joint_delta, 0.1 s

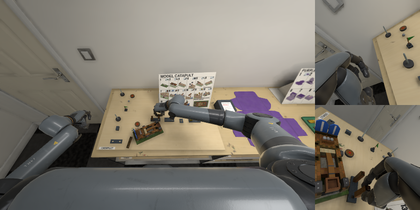R joints 41 42 -75 96 57 -33 -6, 497 -10 87, 0 2 -100, 35 94 2, 0, tips 14 35 123, 24 56 125, 6 44 67, -13 40 59. L joints -37 57 -1 127 19 -50 49, 393 421 183, 0 0 -100, -96 -26 0, 10, tips 17 -28 108, 26 -65 109, 6 -44 75, -13 -40 66. Torso joints 870. Base. Head 0 56. Camera 121 0 773, 56 0 -83, 0 -100 0

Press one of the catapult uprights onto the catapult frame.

R500500500499501500499500t506522492i498479490m500500498r500501499 L500500500500500500500501t500501500i500500500m500500499r500500500 B500500500
